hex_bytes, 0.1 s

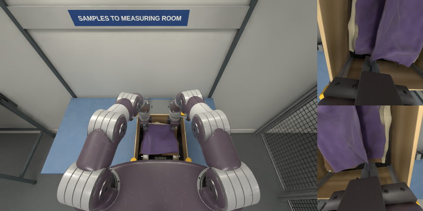R 100 948 454, 0 100 -9, 0 9 100, 6. L -90 949 454, -1 100 -10, -1 -10 -100, 6. Base. Head 0 56. Camera 1061, 0 83 56, 100 0 0

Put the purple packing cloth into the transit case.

801819812800800800FF58027E881280A7FF800F2D800800800800800
